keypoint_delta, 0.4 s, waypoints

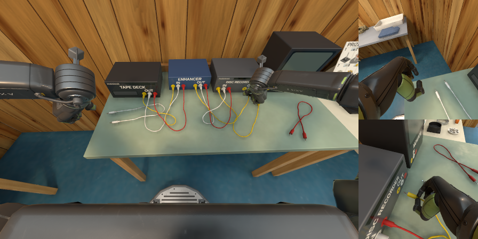R 365 467 494, -21 85 49, 97 26 -3, 0, tips 18 36 106, 19 53 108, 7 44 65, -10 42 58, -22 41 52. L -339 344 290, -7 92 40, 98 0 19, 7, tips 17 -31 106, 18 -63 108, 6 -44 74, -10 -40 66, -22 -39 60. Base. Head 0 54. Camera 1324, 0 81 59, 100 0 0

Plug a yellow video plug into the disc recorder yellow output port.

R507520514496498501496498502t500504498i500496498m500500499r500501499l500501499 L500500501496501499505501500t500499500i500500499m500500500r500500500l500500500 B500500500 E499500
